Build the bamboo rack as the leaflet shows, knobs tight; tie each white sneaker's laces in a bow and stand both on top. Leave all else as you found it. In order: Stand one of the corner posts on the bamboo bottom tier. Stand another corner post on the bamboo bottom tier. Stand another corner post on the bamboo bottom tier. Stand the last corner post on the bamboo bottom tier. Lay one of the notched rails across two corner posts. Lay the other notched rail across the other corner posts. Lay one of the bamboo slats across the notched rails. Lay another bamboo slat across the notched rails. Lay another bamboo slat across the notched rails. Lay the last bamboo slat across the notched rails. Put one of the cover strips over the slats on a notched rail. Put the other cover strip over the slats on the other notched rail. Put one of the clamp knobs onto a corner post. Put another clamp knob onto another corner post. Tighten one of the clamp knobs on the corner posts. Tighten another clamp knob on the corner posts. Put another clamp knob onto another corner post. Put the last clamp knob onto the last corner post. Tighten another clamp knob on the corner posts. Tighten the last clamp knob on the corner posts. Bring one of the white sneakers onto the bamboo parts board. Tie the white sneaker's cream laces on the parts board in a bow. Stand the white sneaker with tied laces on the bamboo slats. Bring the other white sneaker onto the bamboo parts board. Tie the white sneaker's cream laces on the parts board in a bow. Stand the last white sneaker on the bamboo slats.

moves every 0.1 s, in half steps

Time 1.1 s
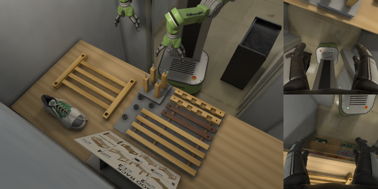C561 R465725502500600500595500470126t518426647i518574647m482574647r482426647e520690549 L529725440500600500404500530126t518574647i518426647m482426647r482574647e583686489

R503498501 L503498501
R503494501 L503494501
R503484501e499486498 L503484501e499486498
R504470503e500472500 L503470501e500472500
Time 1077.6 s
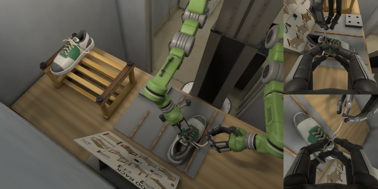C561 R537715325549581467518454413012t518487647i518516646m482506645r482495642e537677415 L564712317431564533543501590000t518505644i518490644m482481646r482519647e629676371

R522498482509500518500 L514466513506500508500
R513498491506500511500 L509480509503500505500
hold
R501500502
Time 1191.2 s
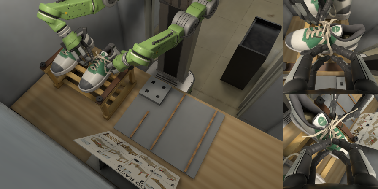C561 R428688403548583471510462408000t518494644i518510644m482511647r482489647e448654478 L455692399441571539555500583007t518511645i518488645m482492647r482508646e540664433

Lt500503501
hold
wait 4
L504496500
L505494497
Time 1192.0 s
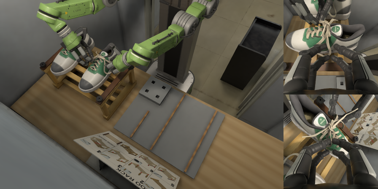C561 R428688403548583471510462408000t518494644i518510644m482511647r482489647e448654478 L455692399441571539555500583014t518514646i518484646m482492647r482508646e540664433

L505494497
L505494497
hold
hold
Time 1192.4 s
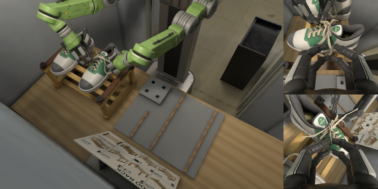C561 R428688403548583471510462408000t518494644i518510644m482511647r482489647e448654478 L456691398441571539555500583014t518514646i518484646m482492647r482508646e540663433

hold
Lt500481493i500517493
hold
Li500516492
Lt500491496
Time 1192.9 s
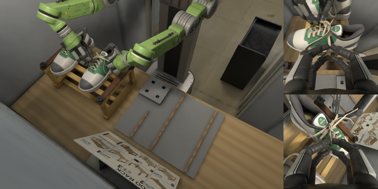C561 R428688403548583471510462408000t518494644i518510644m482511647r482489647e448654478 L456691398441571539555500583000t518503643i518491644m482492647r482508646e540663433

hold
Li500513494
hold
hold
